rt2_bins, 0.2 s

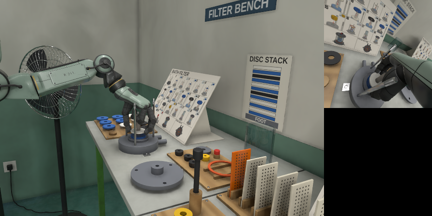R 454 215 64, -1 -1 -100, 100 -1 -1, 49, tips 19 21 149, 31 89 150, 8 90 150, -13 51 67. Base. Camera 657 -651 353, -13 97 -23, 99 13 1

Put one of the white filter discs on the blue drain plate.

0 128 127 121 128 128 128 144 128 125 128 128 130 128 128 130 128 128 128 128 128 128 128
